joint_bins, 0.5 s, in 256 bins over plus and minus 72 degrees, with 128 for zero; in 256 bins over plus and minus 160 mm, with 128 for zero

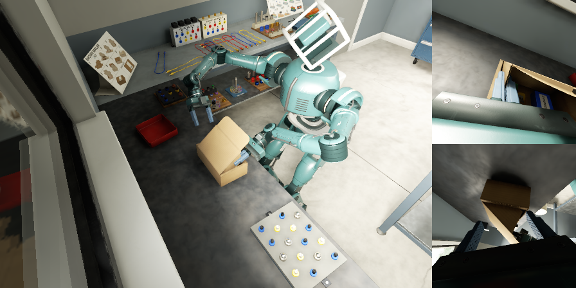R joints 103 54 -99 89 -48 61 -82, 532 -166 1047, 14 70 -70, -92 -18 -36, 87. L joints 105 30 -119 124 -163 84 -60, 533 99 1004, 95 1 -32, 5 -99 10, 2. Torso joints 361. Base. Camera 929 658 1831, -33 -61 -72, -84 53 -6

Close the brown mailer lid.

99 95 136 57 180 166 162 240 128 128 128 128 128 128 128 0 128 128 128 128
